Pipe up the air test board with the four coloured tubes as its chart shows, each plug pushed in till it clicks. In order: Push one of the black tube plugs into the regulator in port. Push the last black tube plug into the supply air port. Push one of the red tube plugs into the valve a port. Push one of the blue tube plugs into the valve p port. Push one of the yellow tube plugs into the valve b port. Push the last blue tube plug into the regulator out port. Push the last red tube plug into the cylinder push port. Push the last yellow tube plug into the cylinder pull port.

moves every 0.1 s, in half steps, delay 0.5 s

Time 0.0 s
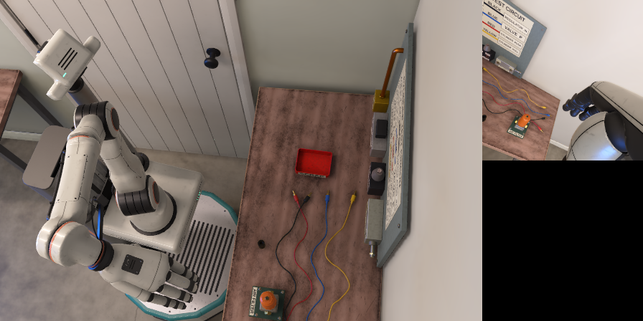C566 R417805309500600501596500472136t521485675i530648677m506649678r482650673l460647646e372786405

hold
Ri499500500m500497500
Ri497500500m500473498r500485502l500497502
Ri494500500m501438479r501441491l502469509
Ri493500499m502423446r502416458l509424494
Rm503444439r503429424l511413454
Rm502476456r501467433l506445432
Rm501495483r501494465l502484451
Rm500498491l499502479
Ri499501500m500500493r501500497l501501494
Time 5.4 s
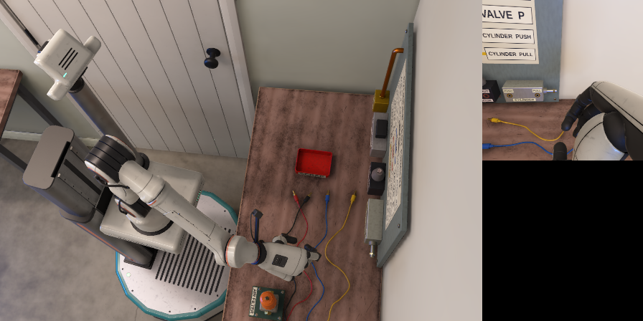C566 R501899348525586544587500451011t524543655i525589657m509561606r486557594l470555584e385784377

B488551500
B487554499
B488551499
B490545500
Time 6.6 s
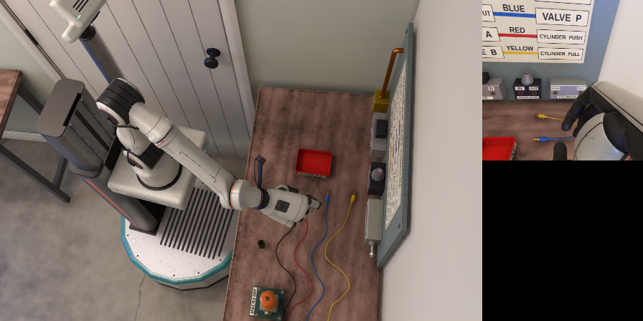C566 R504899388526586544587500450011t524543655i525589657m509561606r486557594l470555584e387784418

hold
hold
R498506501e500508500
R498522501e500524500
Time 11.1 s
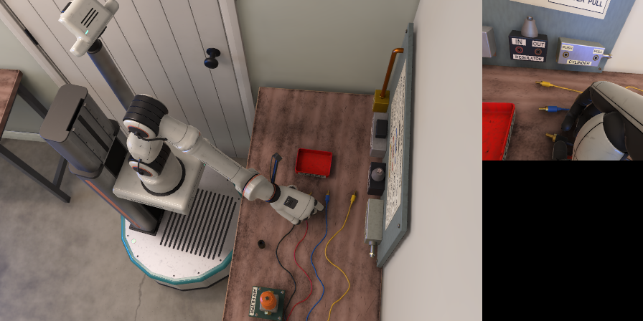C566 R508935396521593532581502442009t523545654i525589657m509561606r486557594l470555584e399800416

Rt500494503
Rt500494503
Rt501503501i500495500
Rt501506499i500494500
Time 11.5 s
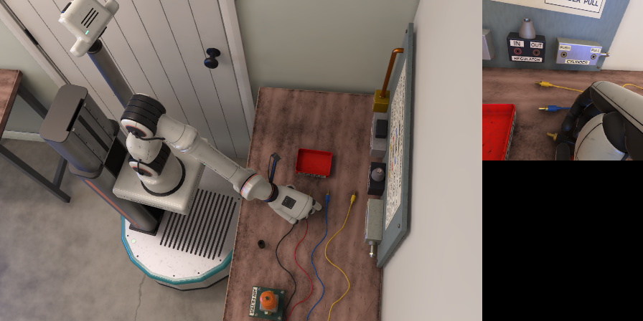C566 R507934397522592533581502441010t519544655i525589657m509561606r486557594l470555584e399800416

Rt500507498
Ri501494500
Ri501494499
Rt499501500i501494499
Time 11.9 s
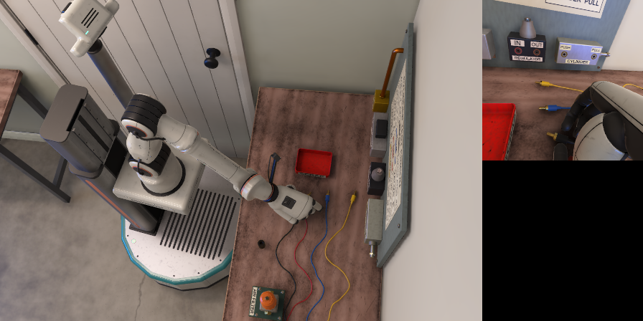C566 R507935397522592533581502441013t523541656i525589657m509561606r486557594l470555584e399800416

Rt499502500i500494499
Rt499503500i500495500
Rt500504498i501496497m500500499r500500499
Rt501511494i502489493m500500496r500500496l500501497
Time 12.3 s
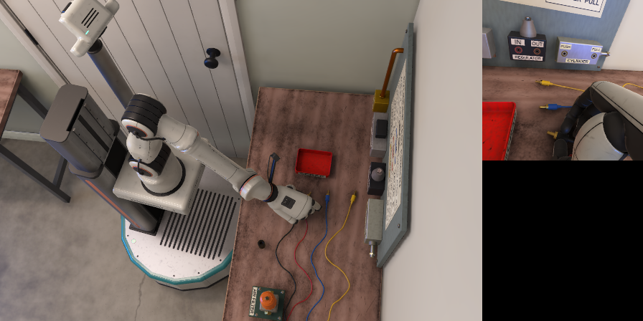C566 R507935397522592533581501441001t525549654i526581657m509561606r486557594l470555584e399800416

Rt502513493i503487491m500499495l501501496
Rt501509496i502492496m500500495r500500496
R497494499499500498500m500500495r500500496l501501496
R496476502499498494500m500500495r500500496
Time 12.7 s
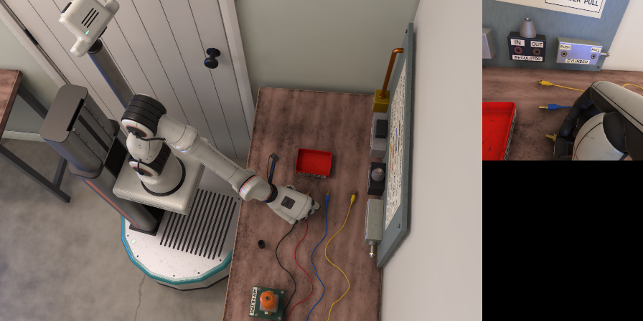C566 R507935397523592533581501441000t524550655i526578658m509561605r486557594l470555584e399800416

R493460508501500493500m500500496r500500496l501501497
R486452519509504491500m500500496r499501496l500501497
R477450533518506490500m500500496r499501496l500501497
R472450545526506490500t501510495i501491495m500500496r500501496l500501497
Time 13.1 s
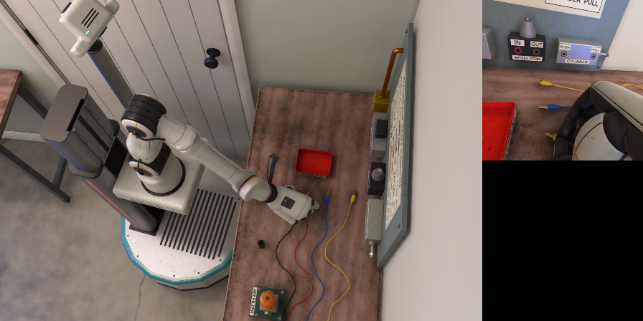C566 R507935397523592533581501441000t525550655i527578657m509561600r486557590l470556581e398800416

R474454556533504493500t501512494i501489494m500501497r500501497l500501497
R479458562535504497500t502514493i502487492m500502498
R484460566537502500500t502516492i503485491m500502498r499502498
R489466568537500505500t502518491i503484490
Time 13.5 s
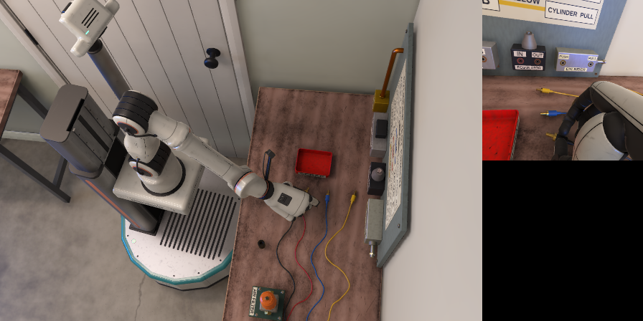C566 R505926400529589536580498440000t525550655i527578657m509561594r486557585l470558576e388798420

R495470569538498511500t502519490i503482489m500501499r499502499
R502474570536498515500r500502499
R508478569533498518500t504521489i498481488
R513480568531496524500
